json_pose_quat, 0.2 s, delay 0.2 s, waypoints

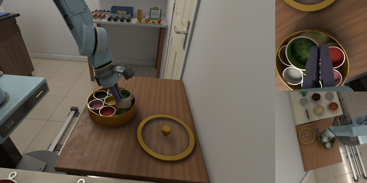R 563 14 110, 39 -14 -91, -31 -95 1, 3. Base. Camera 650 -412 450, -4 81 -59, 100 8 4
{"arm": {"position": [0.563, 0.014, 0.110], "rotation": [0.037, 0.965, -0.155, 0.210], "gripper": 0.003}, "base": [0.000, 0.000, 0.000]}

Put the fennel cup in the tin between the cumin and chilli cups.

{"arm": {"position": [0.564, 0.016, 0.106], "rotation": [0.040, 0.964, -0.155, 0.210], "gripper": 0.000}}
